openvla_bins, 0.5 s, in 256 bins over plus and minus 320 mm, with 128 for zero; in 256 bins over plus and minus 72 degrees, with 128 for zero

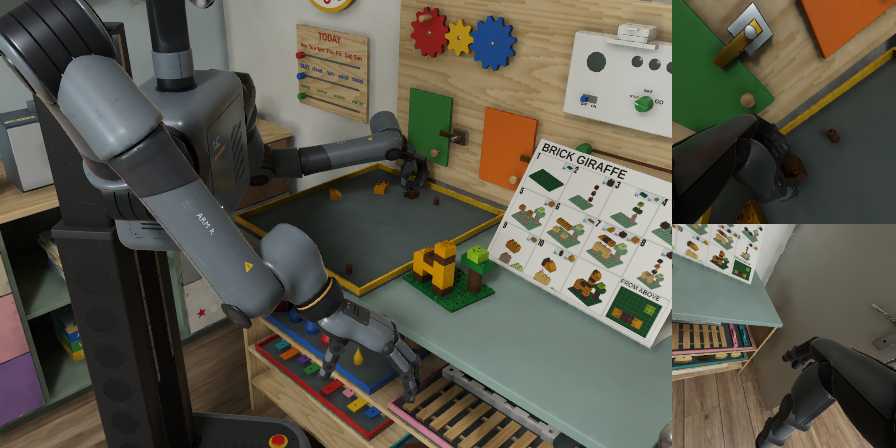R 43 212 871, 1 88 47, 99 4 -11, 96, tips 17 -13 122, 29 106 123, 6 107 125, -18 107 121. L 216 -108 1755, 1 88 48, -71 34 -61, 40, tips 17 -19 124, 26 -76 124, 6 -76 124, -13 -40 67. Base. Camera 1464, -1 -89 -47

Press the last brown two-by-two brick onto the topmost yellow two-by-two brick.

128 128 128 128 128 128 255 128 128 128 128 128 128 128 128 128 128 128 128 128 133 130 128 128 128 66 128 125 128 128 130 128 128 131 128 128 128 128 128 128 128
